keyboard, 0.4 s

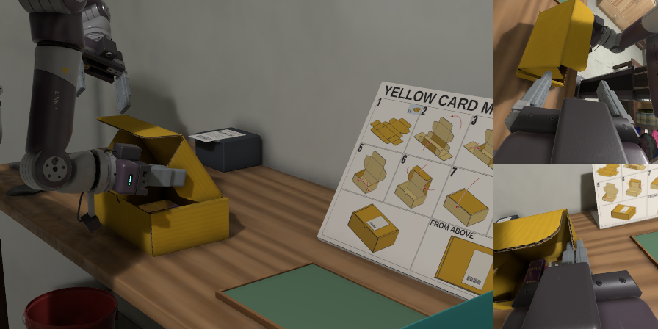R -121 347 1220, 81 22 54, 56 0 -83, 6. L -275 246 1422, 20 62 -76, -72 -43 -54, 90. Base. Camera 475, 0 26 97, 100 1 0

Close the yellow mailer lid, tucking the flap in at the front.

R> x2 L> d57 r2 s60 e2 j2 z4
